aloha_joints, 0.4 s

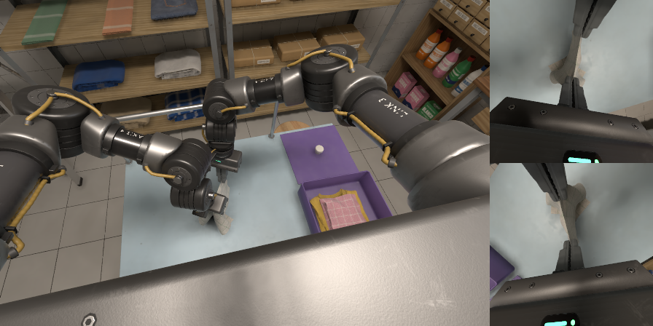R joints 76 3 -105 81 -69 1 16, 442 -8 146, -20 10 -97, 47 88 0, 2. L joints 76 3 -115 116 -70 -38 171, 363 34 145, 21 -12 -97, -50 -87 0, 2. Torso joints 937. Base. Head -12 60. Camera 116 -14 796, 49 -10 -87, -21 -98 0
[1.320, 0.057, -2.015, 2.025, -1.223, -0.661, 2.983, 0.02, 1.319, 0.055, -1.828, 1.415, -1.203, 0.009, 0.272, 0.02, 0.937, 0.000, 0.000, 0.000, -0.209, 1.047]

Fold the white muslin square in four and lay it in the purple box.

[1.319, 0.058, -2.008, 1.999, -1.205, -0.648, 2.925, 0.01, 1.315, 0.080, -1.823, 1.428, -1.198, -0.008, 0.295, 0.01, 0.937, 0.000, 0.000, 0.000, -0.212, 1.046]
